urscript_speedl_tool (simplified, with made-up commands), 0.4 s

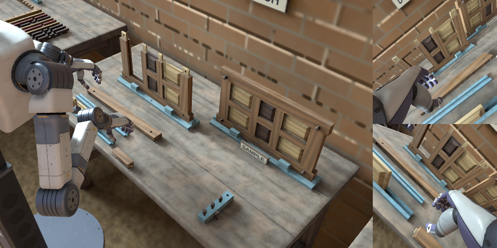R -261 1016 1090, 8 99 10, 55 -12 83, 46, tips 15 17 125, 21 77 125, 4 77 126, -12 78 122, -27 80 109. L -387 915 1289, 17 98 2, -80 15 -59, 36, tips 15 -22 124, 21 -72 125, 4 -72 125, -13 -73 121, -27 -75 109. Base. Camera 1098, 0 66 75, 100 -1 0

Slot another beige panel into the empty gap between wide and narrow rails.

right: speedl(in_tool([-0.077, -0.089, 0.039, 0.24, 0.27, 0.33]), a=5)
right: rq_move(134)
right: set_thumb([0.000, 0.000, 0.000])
right: set_index([0.000, 0.000, 0.000])
right: set_middle([0.000, 0.000, 0.000])
right: set_ring([0.000, 0.000, 0.000])
right: set_little([0.000, 0.000, 0.000])
left: speedl(in_tool([0.067, 0.127, 0.107, -0.28, -0.17, -0.17]), a=5)
left: rq_move(160)
left: set_thumb([0.000, 0.000, 0.000])
left: set_index([0.000, 0.000, 0.000])
left: set_middle([0.000, 0.000, 0.000])
left: set_ring([0.000, 0.000, 0.000])
left: set_little([0.000, 0.000, 0.000])
set_base([0.000, 0.000, 0.000])
